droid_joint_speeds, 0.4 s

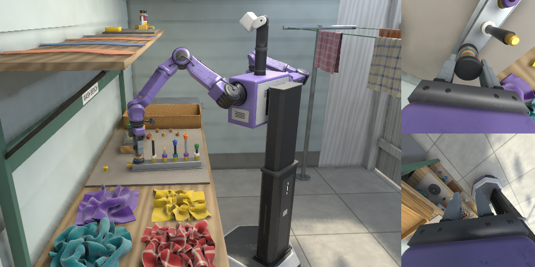R joints 141 94 59 117 42 140 43, 382 -431 272, 0 0 -100, -95 -32 0, 33. L joints 133 16 -49 100 52 -51 10, 359 582 116, 0 0 -100, -95 31 0, 52. Torso joints 812. Base. Camera -924 1494 749, 64 -69 -33, -73 -68 0

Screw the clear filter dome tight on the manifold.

[0.00, 0.00, 0.00, 0.00, 0.00, -0.01, 0.00, 0.65, 0.24, 0.23, 0.15, -0.01, -0.59, 0.16, -1.71, 0.53, 0.001, 0.000, 0.000, 0.000]
